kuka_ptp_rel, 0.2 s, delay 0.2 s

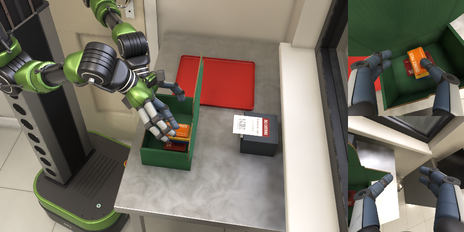R joints -1 -1 123 24 -89 54, 592 -193 289, 82 -16 -56, 20 -82 53, 56, tips 0 -37 146, 12 36 147, -12 36 147. L joints -36 -9 105 7 -53 98, 499 0 126, 71 17 -68, -6 -95 -30, 61, tips 0 40 146, 12 -38 147, -12 -39 147. Torso joints 813. Base. Camera 860 -677 985, -31 57 -76, 89 46 -1

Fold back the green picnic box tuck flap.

R: PTP_REL {A1 -1.09, A2 -0.76, A3 1.40, A4 -1.68, A5 -2.23, A6 -5.57}
R: GRIP(35.2)
R: SET_thumb({thumb_x 0.0, thumb_y 1.3, thumb_z -0.9})
R: SET_index({index_x 0.0, index_y 0.9, index_z -0.9})
R: SET_middle({middle_x 0.0, middle_y 0.9, middle_z -0.9})
L: PTP_REL {A1 -0.40, A2 -1.75, A3 2.36, A4 0.20, A5 -4.57, A6 -6.49}
L: GRIP(61.8)
